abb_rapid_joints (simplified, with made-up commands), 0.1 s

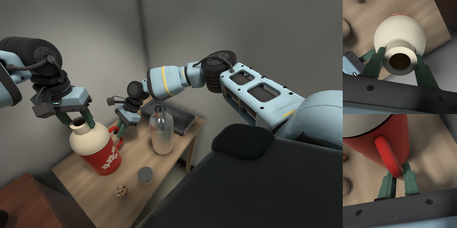R joints -63 145 66 74 141 -48 103, 597 -130 104, 0 66 -76, 100 0 0, 14. L joints 135 -3 -109 59 -64 83 20, 569 -37 256, 0 0 -100, 61 79 0, 51. Torso joints 401. Base. Camera 176 -56 569, 53 -49 -70, -68 -73 0
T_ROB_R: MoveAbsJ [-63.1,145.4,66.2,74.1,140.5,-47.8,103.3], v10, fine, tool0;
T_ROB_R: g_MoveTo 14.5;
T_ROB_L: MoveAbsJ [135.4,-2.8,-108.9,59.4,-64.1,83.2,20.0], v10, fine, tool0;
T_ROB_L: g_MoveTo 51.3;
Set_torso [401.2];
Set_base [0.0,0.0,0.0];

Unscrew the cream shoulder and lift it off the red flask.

T_ROB_R: MoveAbsJ [-62.5,145.1,66.2,74.5,140.4,-47.8,103.6], v30, fine, tool0;
T_ROB_R: g_MoveTo 0.0;
T_ROB_L: MoveAbsJ [138.3,-3.3,-113.0,60.1,-59.7,81.0,46.9], v200, fine, tool0;
T_ROB_L: g_MoveTo 39.8;
Set_torso [398.1];
Set_base [0.0,0.1,0.0];
